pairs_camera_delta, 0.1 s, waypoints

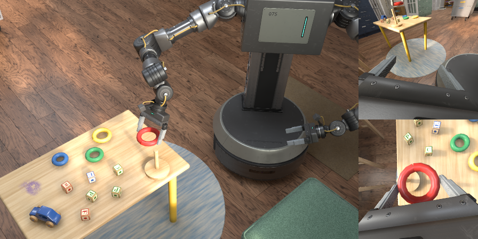R -126 66 1761, -29 88 37, -77 -45 46, 104. L 501 79 1909, -94 19 28, 18 -43 89, 110. Camera 1896, 0 -72 -70

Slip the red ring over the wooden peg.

R: position x=+24 y=+23 z=-32 rotation rx=-0.1 ry=-0.6 rz=-0.4 grip=-11 | L: position x=-1 y=+1 z=+0 rotation rx=+0.0 ry=+0.0 rz=+0.0
